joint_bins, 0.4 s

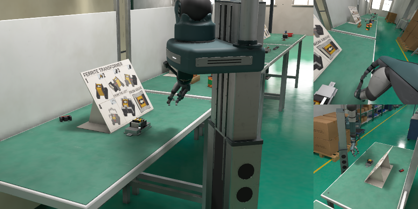R joints 97 64 142 -61 53, 54 -336 138, 45 -24 -86, -73 -66 -20, 35, tips 15 13 124, 15 80 126, 6 45 63. Torso joints 871. Base. Camera 445 1313 608, -18 -94 -28, -98 19 0

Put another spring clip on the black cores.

128 128 128 128 128 52 128 128 128 128 128 128 128 128 128 128 198 125 112
